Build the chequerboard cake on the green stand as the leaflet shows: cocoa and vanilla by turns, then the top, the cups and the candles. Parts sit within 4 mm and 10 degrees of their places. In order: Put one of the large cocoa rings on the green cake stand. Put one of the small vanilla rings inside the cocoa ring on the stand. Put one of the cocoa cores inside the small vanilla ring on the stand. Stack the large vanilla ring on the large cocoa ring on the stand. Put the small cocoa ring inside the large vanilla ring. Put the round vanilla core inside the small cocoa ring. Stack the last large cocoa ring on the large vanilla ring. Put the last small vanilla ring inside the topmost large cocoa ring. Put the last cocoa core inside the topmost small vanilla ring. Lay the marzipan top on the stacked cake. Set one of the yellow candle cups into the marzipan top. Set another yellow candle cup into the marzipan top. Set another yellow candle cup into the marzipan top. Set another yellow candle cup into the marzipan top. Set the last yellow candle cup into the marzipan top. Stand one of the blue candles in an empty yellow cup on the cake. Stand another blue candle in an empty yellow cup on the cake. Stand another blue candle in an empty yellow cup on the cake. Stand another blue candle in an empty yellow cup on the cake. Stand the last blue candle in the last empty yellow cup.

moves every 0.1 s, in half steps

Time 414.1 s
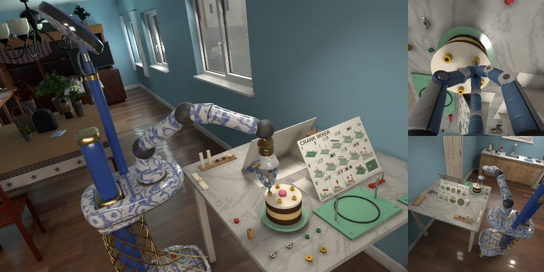C524 R540670486500600500493500600003t500491646i508504646m491505646e465589512

R500500500t499508496i492496496
Rt499508496
Rt499508496
hold
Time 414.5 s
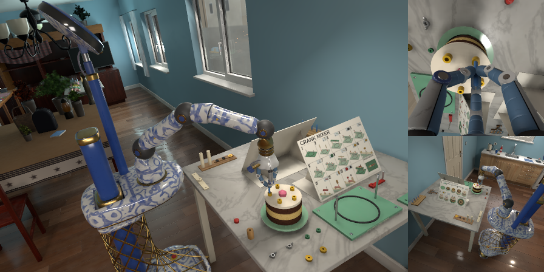C524 R540670486500600500493500600003t500491646i508504646m491506646e465589512

hold
hold
R500498500
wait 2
R500486500
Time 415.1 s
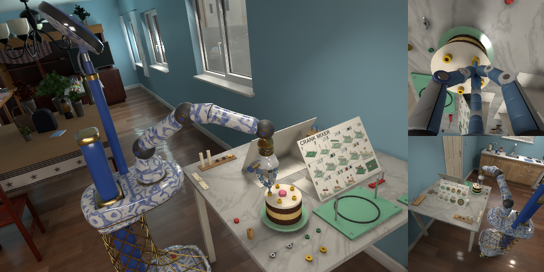C524 R540670485500600500493500600003t500491646i508504647m491506646e465589512

R500474500
R500480502
R500492502
hold
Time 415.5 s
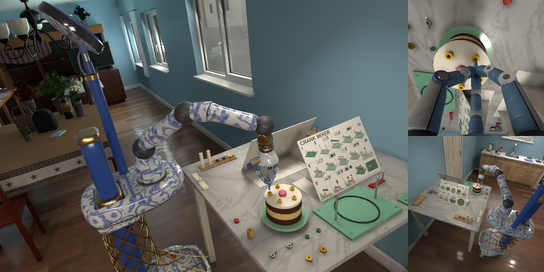C524 R540666486500600500493500600003t500491646i508504647m491506646e465588512

hold
hold
R498504498
R498506498
R498508500
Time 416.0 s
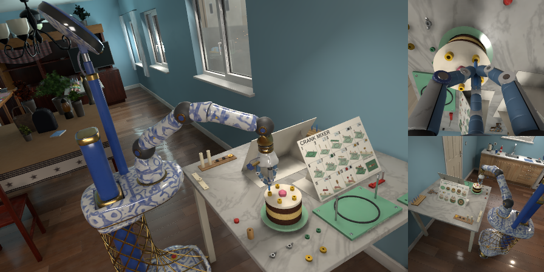C524 R540667485500600500493500600003t500491646i508504647m491506646e465588512

R500510500
R500508500
R500508500
R498508500
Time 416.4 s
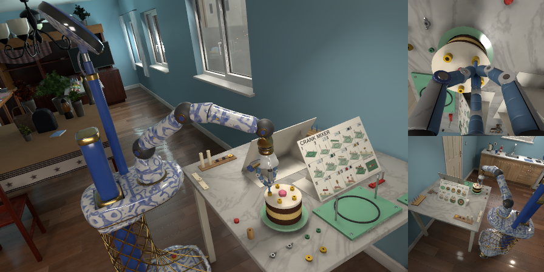C524 R540669485500600500493500600003t500491646i508504647m491506646e465589512

R500510500
R500508500
R500510500
R500500500t499507496i491496495m509494495
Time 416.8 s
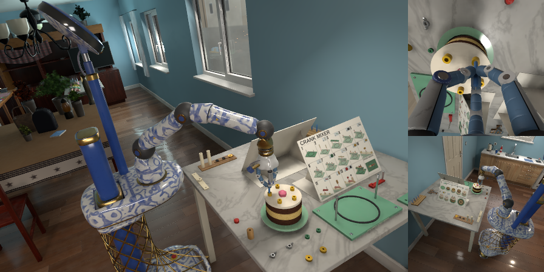C524 R540670485500600500493500600003t500491646i508504646m491506646e465589512

hold
hold
R500498500t499507496m510493493
hold
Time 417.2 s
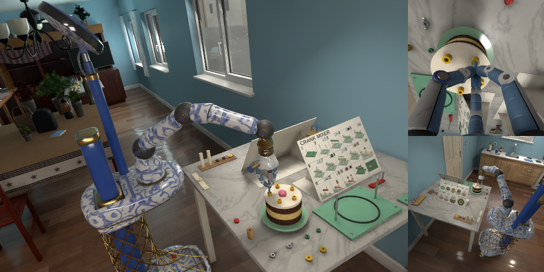C524 R540670485500600500493500600003t500491646i508504646m490506646e465589512

hold
hold
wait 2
R500502500
R500504500
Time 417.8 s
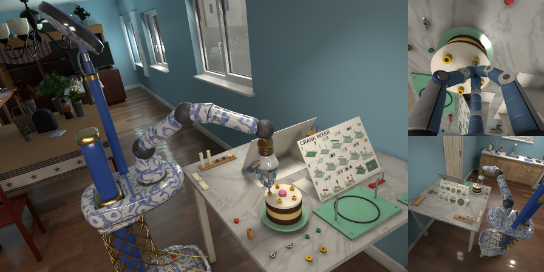C524 R540670485500600500493500600003t500491646i508504646m490505645e465589512

R500506500
R500508500t499507497m509494495
R500510500t499507497
R500508500t499507497m510494495
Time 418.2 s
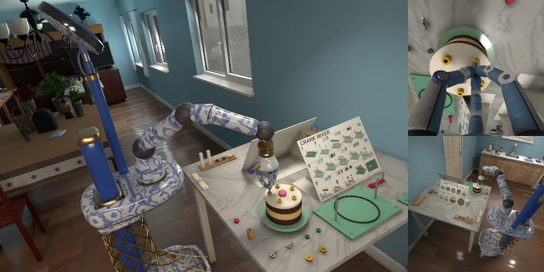C524 R540672485500600500493500600003t500491646i508504646m490506646e465590512

R500506500t499507496m510493494
Rt499507496i491495495
hold
hold
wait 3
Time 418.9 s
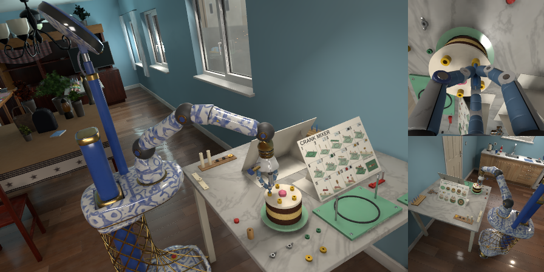C524 R540672485500600500493500600003t500491646i507504646m490505646e466590512

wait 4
Rt499507496m510494494
Rt499507496
Rt499507496
Rt499507496
Rt499507496
Rt499507496
Rt499507497
Rt499507497
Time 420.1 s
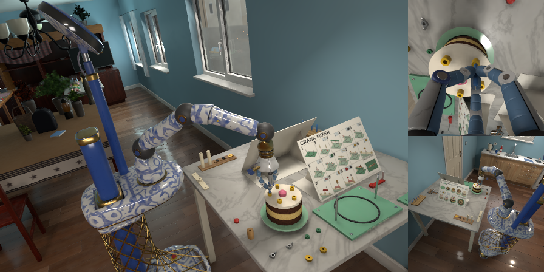C524 R540672485500600500493500600003t500491645i508504646m490505646e466590512

Rt499507496
Rt499508496
Rt499508496
Rt499507497
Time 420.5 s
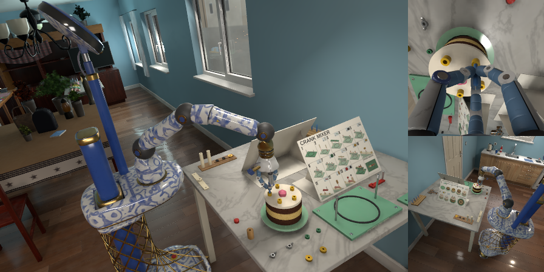C524 R540672485500600500493500600003t500491646i508504646m490505646e466590512

Rt499507497
Rt499507496
Rt499508496
Rt499507496
Rt499507496
Rt499507496
Rt499507496
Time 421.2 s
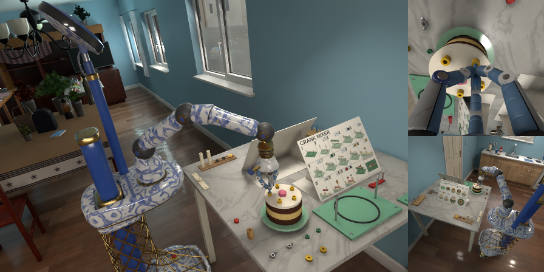C524 R540672485500600500493500600003t500491645i508504646m490505646e466590512

Rt499507497
Rt499507497
Rt499507496
Rt499508496
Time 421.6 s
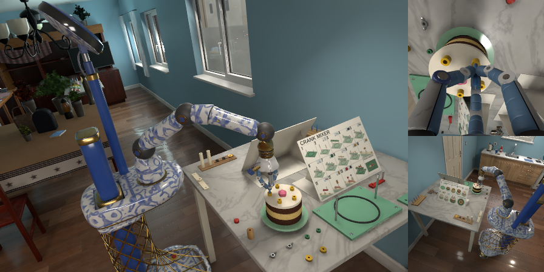C524 R540672485500600500493500600003t500491646i508504646m490505646e466590512

Rt499507496
Rt499507497
Rt499507497
Rt499507496
Rt499507496
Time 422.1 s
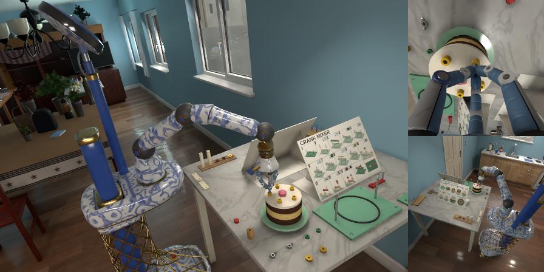C524 R540672485500600500493500600003t500491646i508504646m490505646e466590512

Rt499507496
Rt499507496
Rt499507496
Rt499507496
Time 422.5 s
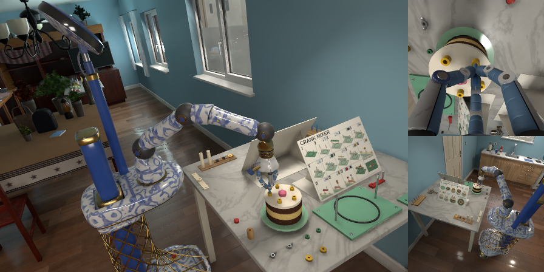C524 R540672485500600500493500600003t500491645i508504646m490505646e466590512

Rt499507497
Rt499507497
Rt499507497
Rt499507496
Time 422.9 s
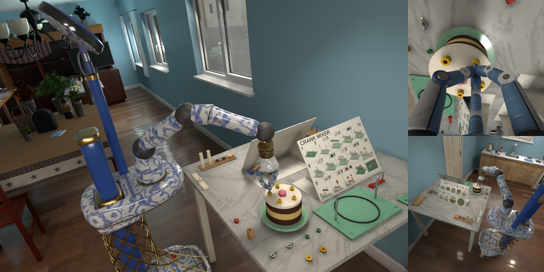C524 R540672485500600500493500600003t500491646i508504646m490505646e466590512

Rt499507496
Rt499507496
Rt499506497i493496496m508495496
Rt500502499i497499498m503498498
Rt500499500i501500500m499500500
Rt500499500i501501500m499501500
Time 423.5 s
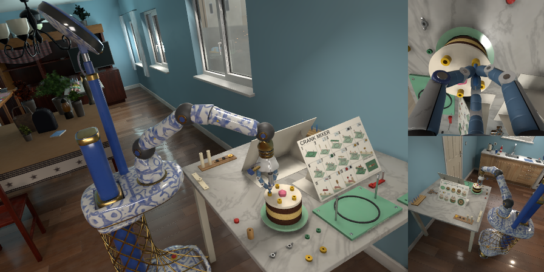C524 R540672485500600500493500600006t500489646i509504646m489506646e466590512

Rt500498500i502501500m499501500
Rt500498500i502501500m498501500
R500498500t500495500i505503500m495503500
Rt500493500i507505500m494503500
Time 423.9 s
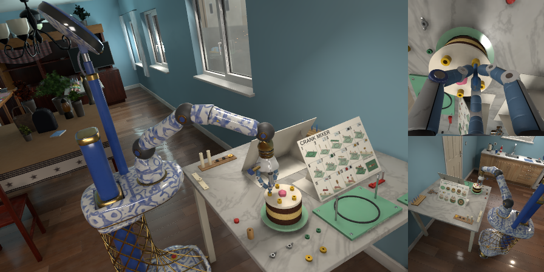C524 R540672485500600500493500600013t500486646i512506646m486508646e466590512

Rm496502500
Rt500496501m498501501
hold
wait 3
R500496502
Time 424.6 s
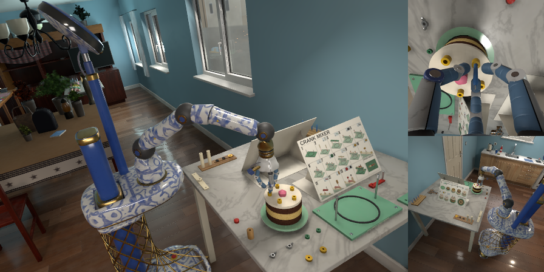C524 R540672485500600500493500600023t500480647i517510646m483510647e466590512

R500482502
R498464500
R498442502
R494428508
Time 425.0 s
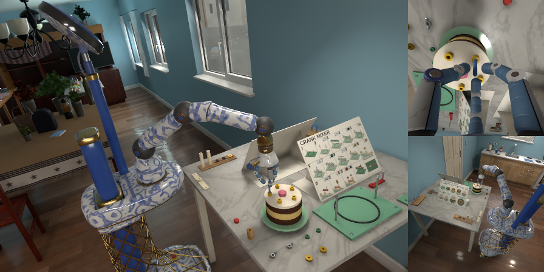C524 R540665486500600500493500600023t500480647i517510646m483509647e464587513

R480440529500498500500
R463458554500496500500
R448478577500496502500
R443490589500496502500
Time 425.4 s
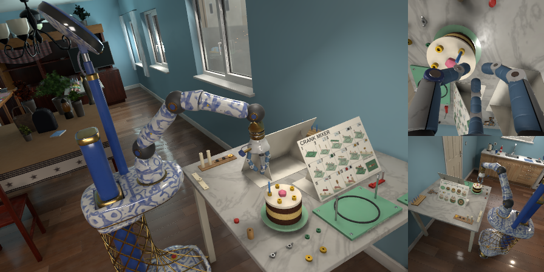C524 R532655496501600500491500600023t500480647i517510646m483509647e456575519

R445498593500496502500
R447502595502494502500
R451502591502494502500
R456500584
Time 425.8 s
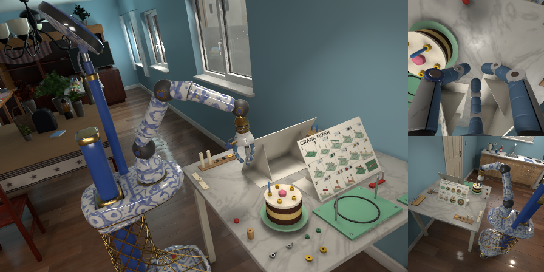C524 R520655516501600500487500599023t500480647i517510646m483509647e445564528

R466500568500498502500
R474500547500498502500
R487500525
hold
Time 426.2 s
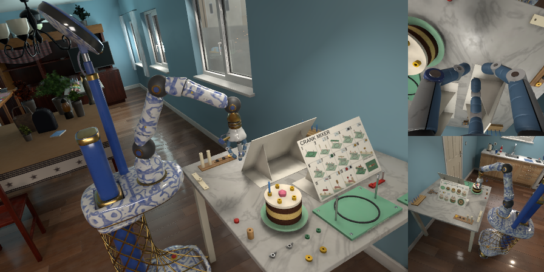C524 R514655527500600499486501599023t500480647i517510646m483509647e440561533

hold
hold
hold
B500502498
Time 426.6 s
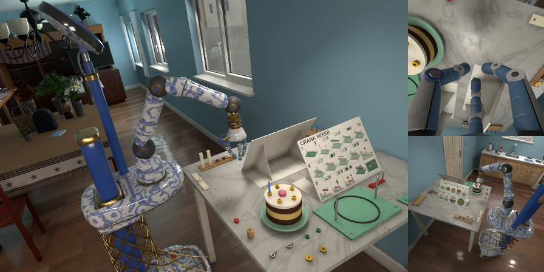C524 R514655527500600500486500599023t500480647i517510646m483509647e440561533

B499505494
B498508488
B498512483
B497516479
